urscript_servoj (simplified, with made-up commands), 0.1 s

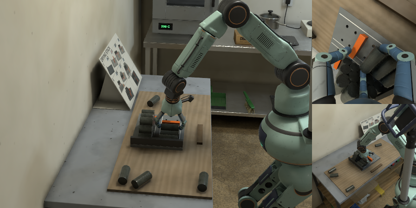R joints -16 34 105 -37 42 -46, 469 40 76, 6 -37 -93, -1 93 -38, 80, tips 0 -42 146, 46 24 146, -45 23 147. Torso joints 278. Base. Camera 373 1714 993, 9 -89 -44, -99 -10 2
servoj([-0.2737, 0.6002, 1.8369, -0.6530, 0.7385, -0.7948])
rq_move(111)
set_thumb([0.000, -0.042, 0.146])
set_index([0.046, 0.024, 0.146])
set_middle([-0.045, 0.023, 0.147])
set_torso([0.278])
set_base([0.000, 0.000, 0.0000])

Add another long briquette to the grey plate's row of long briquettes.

servoj([-0.2821, 0.6233, 1.8339, -0.6661, 0.7229, -0.7688])
rq_move(137)
set_index([0.036, 0.022, 0.146])
set_middle([-0.037, 0.021, 0.145])
